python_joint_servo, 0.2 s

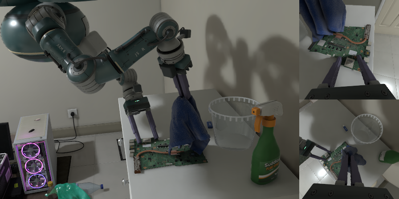R joints 35 55 -3 88 73 -103 149, 386 -349 1158, 30 30 -91, 63 -78 -5, 6. L joints 38 -13 -76 61 -139 44 -10, 290 -225 968, 15 -64 -76, -97 -23 0, 50. Torso joints 738. Camera 124 -1236 1512, 16 91 -37, 98 -20 -6
right.servo_j([0.606, 0.963, -0.046, 1.541, 1.275, -1.790, 2.596])
right.gripper.move(0.006)
left.servo_j([0.665, -0.223, -1.327, 1.058, -2.427, 0.766, -0.183])
left.gripper.move(0.050)
torso.move(0.738)

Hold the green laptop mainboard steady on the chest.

right.servo_j([0.687, 0.965, -0.078, 1.472, 1.267, -1.817, 2.565])
right.gripper.move(0.004)
left.servo_j([0.656, -0.227, -1.341, 1.016, -2.427, 0.777, -0.192])
torso.move(0.737)
